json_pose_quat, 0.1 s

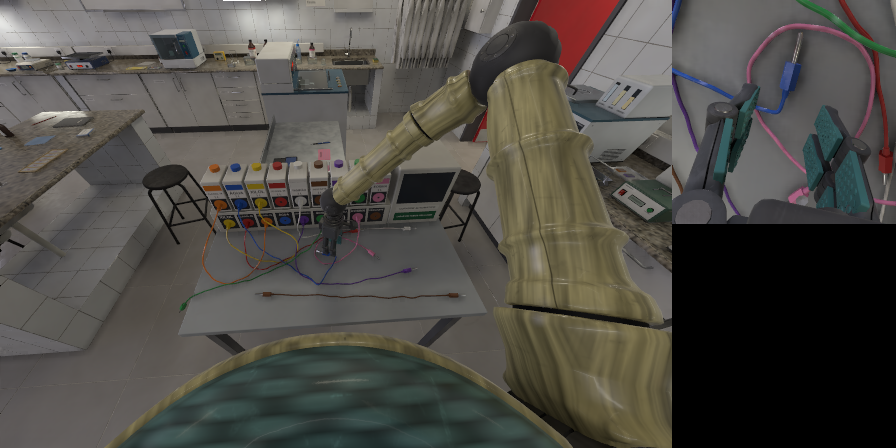R 655 -27 76, 1 3 -100, 91 -41 0, 52. Camera 129 -5 777, 67 -5 -74, -7 -100 0
{"arm": {"position": [0.655, -0.027, 0.076], "rotation": [0.008, -0.840, -0.543, -0.012], "gripper": 0.052}}

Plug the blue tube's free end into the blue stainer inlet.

{"arm": {"position": [0.655, -0.026, 0.068], "rotation": [-0.003, -0.837, -0.547, 0.002], "gripper": 0.024}}
